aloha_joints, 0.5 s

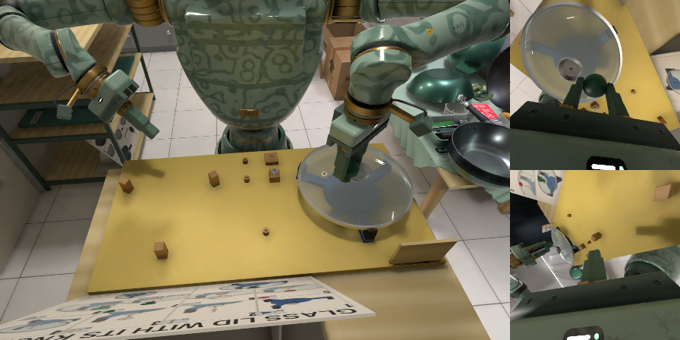R joints 78 80 -66 137 -93 59 -128, 405 -181 157, 21 68 -71, -21 -67 -71, 0. L joints 124 48 -108 113 132 -99 139, 479 213 150, 1 -1 -100, 73 -68 1, 41. Torso joints 235. Base. Camera 885 71 573, -67 -5 -74, -6 100 -2
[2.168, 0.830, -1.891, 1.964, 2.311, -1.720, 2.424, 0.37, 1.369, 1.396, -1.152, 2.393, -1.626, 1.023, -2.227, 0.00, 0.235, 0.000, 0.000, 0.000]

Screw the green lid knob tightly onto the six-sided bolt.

[2.218, 0.997, -1.947, 2.132, 2.287, -1.728, 2.548, 0.01, 1.371, 1.397, -1.152, 2.395, -1.629, 1.025, -2.224, 0.00, 0.235, 0.000, 0.000, 0.000]
